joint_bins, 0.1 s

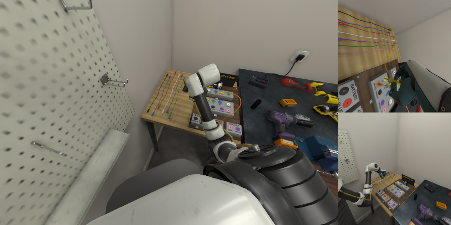R joints 18 21 120 -4 -105 -3, 435 -397 207, -12 -40 -91, 99 -16 -6, 0, tips 18 36 106, 19 56 108, 6 45 62, -10 43 56, -22 42 51. Torso joints 422. Base. Head -22 53. Camera 62 -32 666, 55 -22 -81, -37 -93 0

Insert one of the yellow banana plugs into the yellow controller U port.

131 127 114 113 136 129 0 128 128 128 128 128 128 128 128 128 128 128 128 128 128 128 128 128 128 128 128 128
